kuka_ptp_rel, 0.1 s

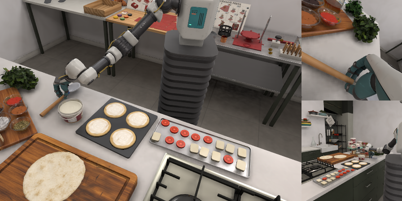R joints 24 40 56 -1 -84 94, 393 -675 24, 7 -2 -100, -35 -94 -1, 11, tips 15 32 124, 25 58 125, 6 58 125, -10 43 56, -22 42 51. Torso joints 449. Base. Camera 1224 -161 758, -77 -4 -64, -10 99 6

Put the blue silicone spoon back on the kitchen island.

PTP_REL {A1 0.13, A2 -0.23, A3 -0.48, A4 -0.25, A5 0.38, A6 0.08}
GRIP(0.0)
